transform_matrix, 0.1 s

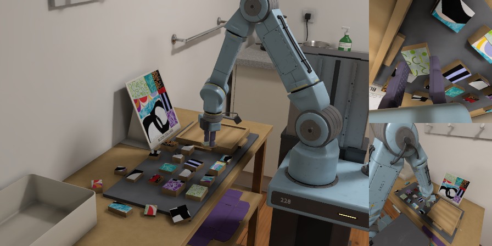R 4 -366 75, 0 0 -100, 66 75 0, 32. Camera 1424 166 757, -85 -38 -37, -42 91 3
matrix: -0.750 0.662 0.003 0.004 0.662 0.750 -0.005 -0.366 -0.005 -0.002 -1.000 0.075; gripper: 0.032

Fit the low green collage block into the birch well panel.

matrix: -0.486 0.874 -0.001 -0.020 0.874 0.486 0.003 -0.411 0.003 0.000 -1.000 0.086; gripper: 0.026
